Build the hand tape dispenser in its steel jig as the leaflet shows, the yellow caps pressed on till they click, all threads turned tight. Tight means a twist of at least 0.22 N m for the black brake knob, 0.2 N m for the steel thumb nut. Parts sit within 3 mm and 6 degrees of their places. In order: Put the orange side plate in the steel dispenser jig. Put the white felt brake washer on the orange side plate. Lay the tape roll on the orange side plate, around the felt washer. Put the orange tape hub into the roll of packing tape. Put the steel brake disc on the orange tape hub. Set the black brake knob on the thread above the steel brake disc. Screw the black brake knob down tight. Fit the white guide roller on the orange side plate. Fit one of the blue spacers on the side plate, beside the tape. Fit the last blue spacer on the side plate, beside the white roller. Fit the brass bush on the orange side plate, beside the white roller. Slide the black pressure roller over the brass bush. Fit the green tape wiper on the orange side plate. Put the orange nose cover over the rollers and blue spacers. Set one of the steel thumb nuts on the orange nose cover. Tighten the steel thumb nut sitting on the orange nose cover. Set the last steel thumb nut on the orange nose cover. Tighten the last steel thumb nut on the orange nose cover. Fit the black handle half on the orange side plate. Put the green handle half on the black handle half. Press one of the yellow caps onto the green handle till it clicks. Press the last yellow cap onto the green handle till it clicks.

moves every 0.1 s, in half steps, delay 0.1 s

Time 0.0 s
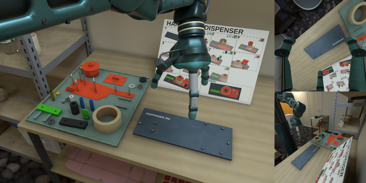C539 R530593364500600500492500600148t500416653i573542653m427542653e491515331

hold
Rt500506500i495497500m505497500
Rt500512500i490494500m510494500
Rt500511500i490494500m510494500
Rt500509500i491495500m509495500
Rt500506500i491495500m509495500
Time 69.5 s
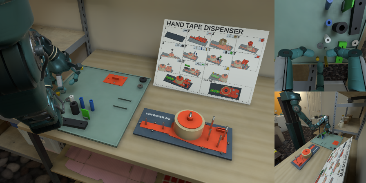C539 R424637425500600500423500436036t500473636i523513637m477513637e432613361

R500510500
R501504499
hold
hold
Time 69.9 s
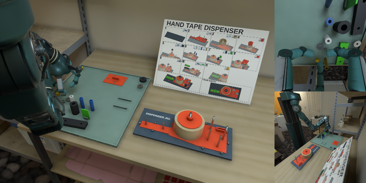C539 R424640425500600500423500436036t500473636i523513637m477513637e432613360

R501500501
hold
hold
R500512500
R500526500
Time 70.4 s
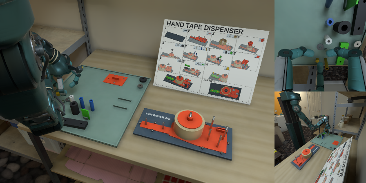C539 R424640425500600500423500436036t500473636i523513637m477513637e432613360

R500540500
R500548500
R500548500
R500542500
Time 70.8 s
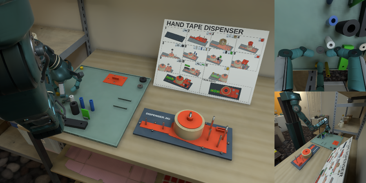C539 R424647425500600500423500436036t500473636i523513637m477513637e434615358

R500530500
R501518499
R500508500
R500504500
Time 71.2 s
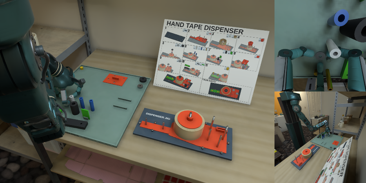C539 R424654425500600500423500436036t500473636i523513637m477513637e434616356

hold
hold
Rt500505500i496498500m504498500
hold
Rm504498500
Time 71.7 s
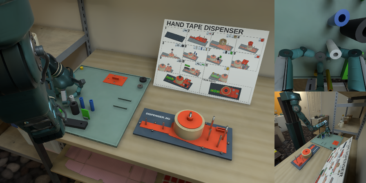C539 R424654426500600500423500436032t500476636i521512636m478512636e434616356

Rt500503500i496498500m504498500
Ri496498501m504498501
Rt500503501m504498501
Rt500503500i496498500m504498500
